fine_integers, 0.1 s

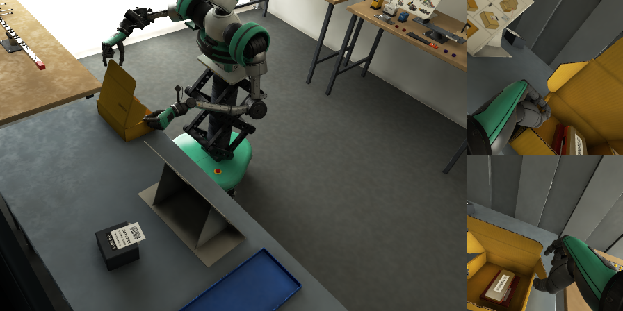R 565 -122 1043, 26 33 -91, 96 -7 26, 37, tips 15 11 125, 15 82 126, 7 43 74, -10 40 66, -21 39 60. L 564 104 878, 70 -66 -26, -69 -72 -1, 0, tips 11 -39 124, 17 -47 124, 7 -45 64, -10 -42 57, -22 -41 52. Base. Camera 1294 1306 2059, -54 -47 -70, -74 66 12
56484,-12204,104343,-21605,-21080,-6618,3672,1502,1107,12463,1527,8230,12571,653,4328,7414,-969,4039,6610,-2143,3891,5953,56374,10411,87761,20359,-8304,15622,0,1120,-3946,12392,1735,-4665,12398,655,-4477,6439,-1000,-4226,5739,-2152,-4089,5184,0,0,0

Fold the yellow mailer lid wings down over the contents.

56584,-7730,105021,-21404,-22534,-5013,3653,1565,1143,12452,1528,8246,12572,651,4331,7421,-972,4045,6615,-2123,3886,5957,56382,10606,87077,20391,-8295,15539,26,1739,-6166,11489,2054,-2954,11499,621,-4478,6487,-1037,-4268,5712,-2162,-4108,5274,0,4,1
